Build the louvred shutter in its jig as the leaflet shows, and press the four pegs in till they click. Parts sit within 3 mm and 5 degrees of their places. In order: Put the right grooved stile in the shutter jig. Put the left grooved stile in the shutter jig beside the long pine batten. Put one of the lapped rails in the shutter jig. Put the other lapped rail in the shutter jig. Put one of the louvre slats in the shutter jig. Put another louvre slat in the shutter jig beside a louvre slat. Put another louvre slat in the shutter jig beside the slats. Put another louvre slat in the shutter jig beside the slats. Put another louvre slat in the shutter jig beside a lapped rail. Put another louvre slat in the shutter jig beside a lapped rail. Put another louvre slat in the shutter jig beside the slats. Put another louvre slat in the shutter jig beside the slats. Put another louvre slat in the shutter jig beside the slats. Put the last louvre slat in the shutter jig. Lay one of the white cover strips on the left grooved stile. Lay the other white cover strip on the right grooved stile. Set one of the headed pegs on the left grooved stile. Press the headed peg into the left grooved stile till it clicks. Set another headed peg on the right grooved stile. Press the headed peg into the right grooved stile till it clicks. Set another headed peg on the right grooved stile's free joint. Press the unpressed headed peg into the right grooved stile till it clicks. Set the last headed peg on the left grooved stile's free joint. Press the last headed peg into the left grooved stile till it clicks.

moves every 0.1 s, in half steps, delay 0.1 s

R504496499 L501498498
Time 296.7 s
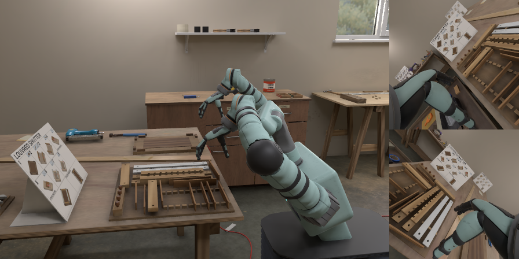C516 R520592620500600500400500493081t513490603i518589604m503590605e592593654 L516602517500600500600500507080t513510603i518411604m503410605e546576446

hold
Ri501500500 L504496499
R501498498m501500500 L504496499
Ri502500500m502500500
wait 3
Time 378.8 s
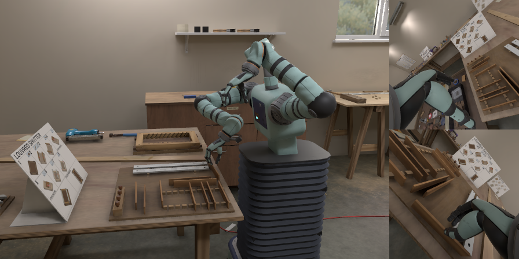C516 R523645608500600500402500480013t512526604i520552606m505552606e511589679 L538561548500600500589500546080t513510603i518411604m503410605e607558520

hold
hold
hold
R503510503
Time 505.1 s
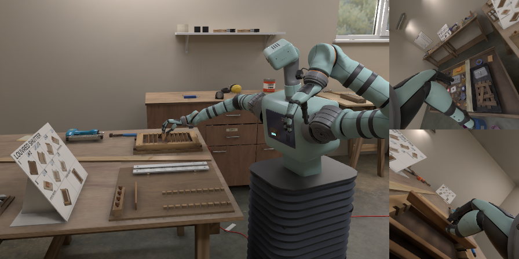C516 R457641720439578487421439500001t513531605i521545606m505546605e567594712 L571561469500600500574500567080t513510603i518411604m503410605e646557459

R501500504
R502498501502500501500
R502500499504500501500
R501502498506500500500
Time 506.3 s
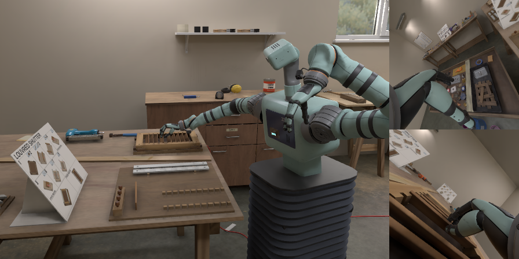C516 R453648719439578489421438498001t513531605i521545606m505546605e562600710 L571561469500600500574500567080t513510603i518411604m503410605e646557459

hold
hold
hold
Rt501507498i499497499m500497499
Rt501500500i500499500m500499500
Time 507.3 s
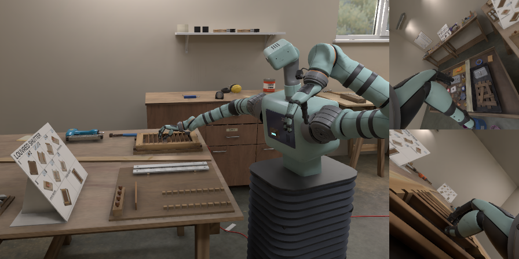C516 R452649719439578489421438498006t513529605i521547606m505548605e561601709 L571561469500600500574500567080t513510603i518411604m503410605e646557459

Ri499506500m500503500
Rt500499499i499504499m500502500
hold
hold
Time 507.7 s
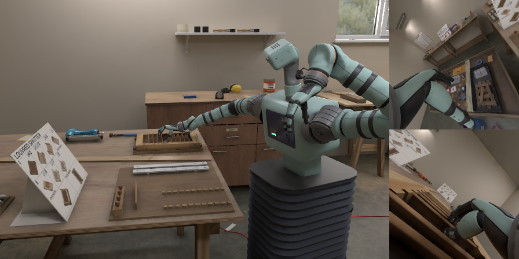C516 R452649719439578489421438498014t512526605i520552606m505552605e561601709 L571561469500600500574500567080t513510603i518411604m503410605e646557459

hold
R506488500
R515476502
R521460502
R519440503
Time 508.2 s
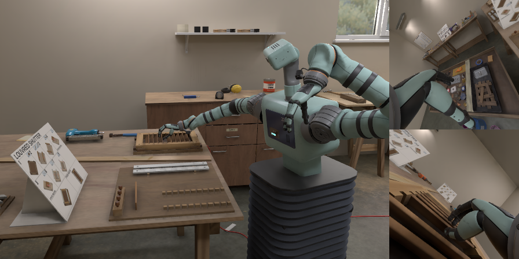C516 R452648719439578490421438498014t513526604i520553605m505552605e563599710 L571561469500600500574500567080t513510603i518411604m503410605e646557459

R506424484502500499500
R487416452501498496500
R471436417502498491500
R461468388501498489500
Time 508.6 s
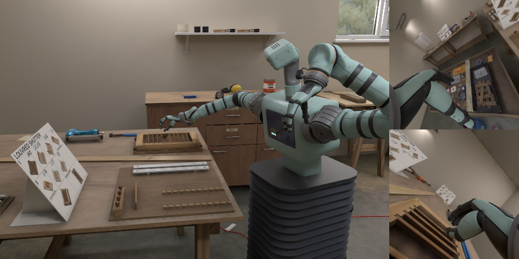C516 R454635717440579490421439497014t512526604i520553605m505552605e566587712 L571561469500600500574500567080t513510603i518411604m503410605e646557459

R457488375501498487500
R456494373503498487500
R460494372503498487500
R464494371503498487500
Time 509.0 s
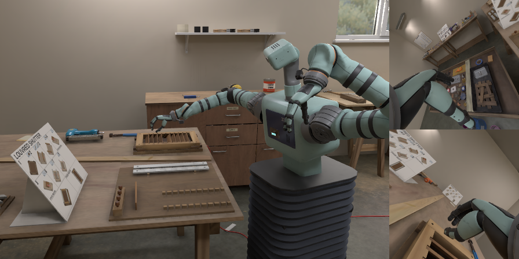C516 R444629689448585491415448495014t512526604i520553605m505552605e555584709 L571561469500600500574500567080t513510603i518411604m503410605e646557459

R468494370503498487500
R470494371502498485500
R474494370502496485500
R479494365502496485500
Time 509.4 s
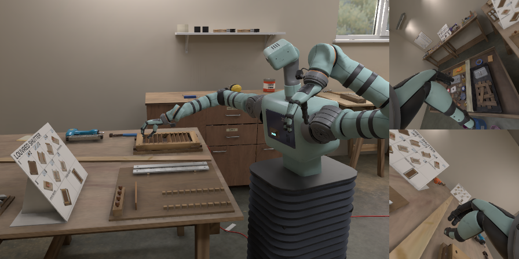C516 R437629664456590492411456494014t512526604i520553605m505552605e539586702 L571561469500600500574500567080t513510603i518411604m503410605e646557459

R484494361502496485500
R489494362503496487500
R493496363503496487500
R497496364502496485500
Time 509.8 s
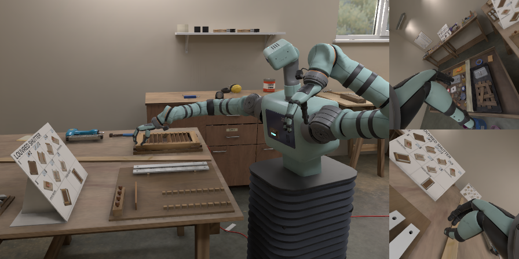C516 R432629630468595493406468491014t512526604i520553605m505552605e522598687 L571561469500600500574500567080t513510603i518411604m503410605e646558459

R502494365502496485500
R506494365504498486500
R511496366504498486500
R515496367503496487500
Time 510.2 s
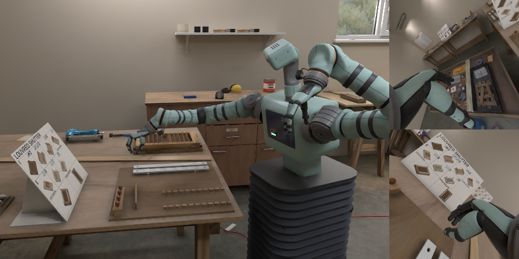C516 R432629599480598495403480488014t512526604i520553605m505552605e508604664 L571561469500600500574500567080t513510603i518411604m503410605e646558459

R521496367503496487500
R526494368504498486500e480484377
R527500374504498486500e489480378
R528510378503496487500e502482381
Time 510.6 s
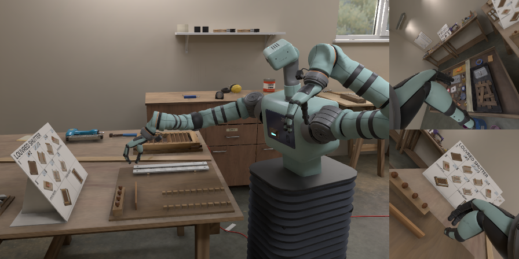C516 R436629569492600498401491485014t512526604i520553605m505552605e501603637 L571561469500600500574500567080t513510603i518411604m503410605e646558459

R525530402501498489500
R516556439501498496500
R509564473499498498500
R503554495
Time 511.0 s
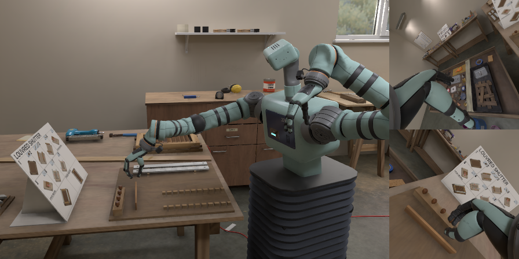C516 R442636547500600501401500483014t512526604i520553605m505552605e503601616 L571562468500600500574500567080t513510603i518411604m503410605e646558459

R501534504
hold
R501500504
hold
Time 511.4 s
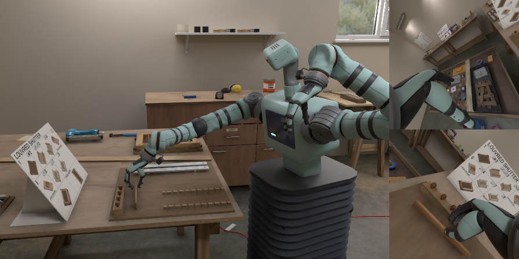C516 R442645546500600501401500483014t512526604i520553605m505552605e504605614 L571561469500600500574500567080t513510603i518411604m503410605e646558459

hold
hold
hold
R502498506
hold
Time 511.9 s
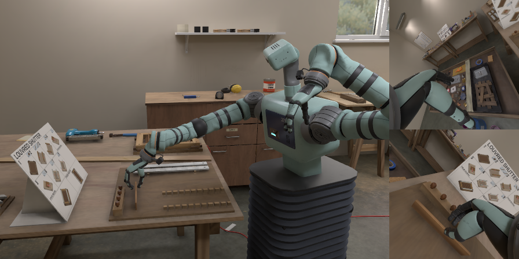C516 R442645546500600500401500483014t512526604i520553605m505552605e504605614 L571561469500600500574500567080t513510603i518411604m503410605e646558459

R501496504
hold
hold
R501510504i500499500
R501522504t501503499m500498499
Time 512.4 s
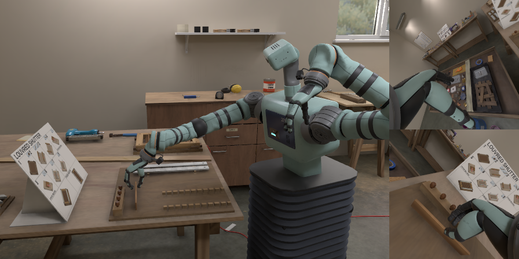C516 R442645547500600500401500483014t512526604i520553605m505552605e504605615 L571561469500600500574500567080t513510603i518411604m503410605e646558459

R501526504t500500501m500499500
R501524504t500503500m500498500
R501514504t501507498i499497499m500497499
Rt500499500i500500501m500501500
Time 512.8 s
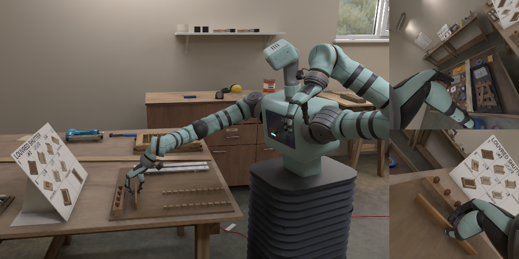C516 R441651547500600500401500483010t513528604i520552605m505551605e505607614 L571561469500600500574500567080t513510603i518411604m503410605e646558459

Ri500501501
R503496503
hold
Rt500501500i500497499m500499500
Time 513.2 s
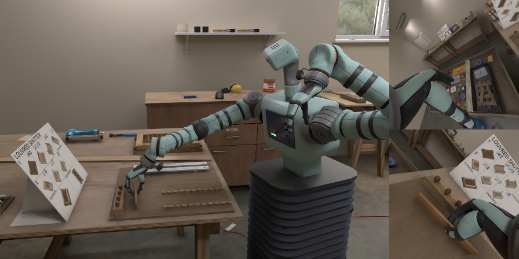C516 R441651547500600500401500483012t513527604i520552606m505552605e505607614 L571561469500600500574500567080t513510603i518411604m503410605e646558459

Rt500505500i500494499m500496500
Ri500495500
Rt500504500i500496500m500496500
Rt500504500i500496500m500495500
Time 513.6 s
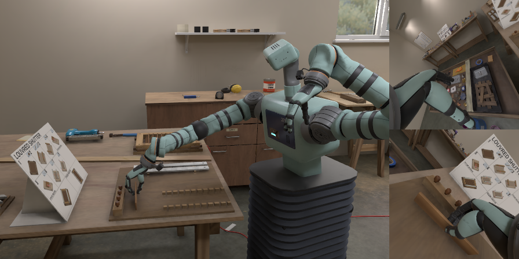C516 R441651547500600500401500483005t513531604i520548605m505548605e505607615 L571561469500600500574500567080t513510603i518411604m503410605e646558459

Rt500499500i500501500
Rt500502499i500499499m500500499
Rt501508497i499497498m500499498
Rt501513496i499494498m500497498
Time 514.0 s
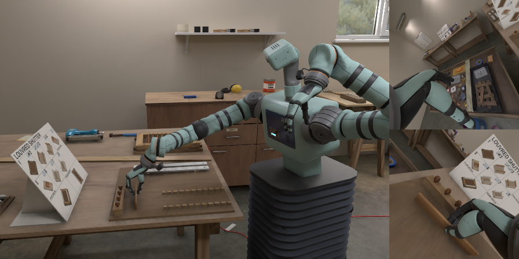C516 R441651547500600500401500483004t513530605i520547605m505547605e505607615 L571561469500600500574500567080t513510603i518411604m503410605e646558459

Rt501513496m499495498
Ri499494498
R501486504m499494497
R501472504
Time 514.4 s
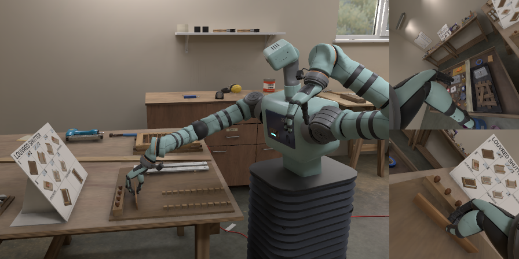C516 R441651547500600500401500483001t513532604i520546605m505547605e505607615 L571561469500600500574500567080t513510603i518411604m503410605e646558459

R502458501
R503446503
R501432504
R501422502e489462497
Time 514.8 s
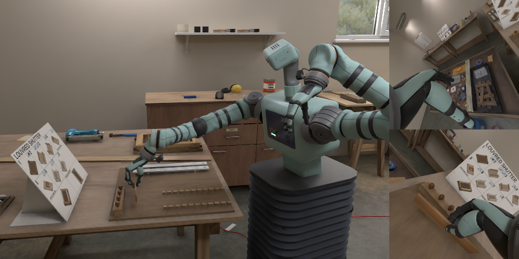C516 R441641547500600500401500483001t513532604i520546605m505547605e504605615 L571561469500600500574500567080t513510603i518411604m503410605e646558459

R502432501e491464496
R503452503
R501474504
R501490502
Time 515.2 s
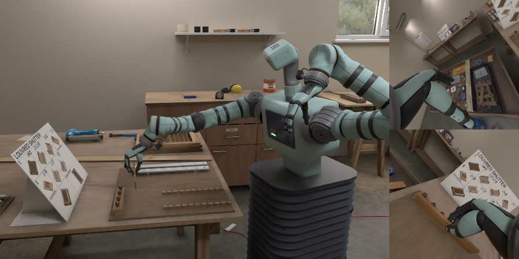C516 R441629547500600500401500483001t513532604i520546605m505547605e502598615 L571561469500600500574500567080t513510603i518411604m503410605e646558459

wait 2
R503496503
hold
B500498499
B498491494
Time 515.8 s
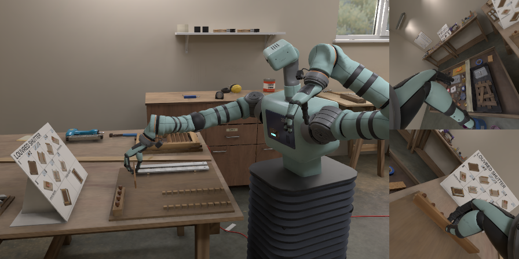C516 R441629547500600500401500483001t513532604i520546605m505547605e502598615 L571561469500600500574500567080t513510603i518411604m503410605e646558459

B496479487
B494467481
B491456475
B489448469
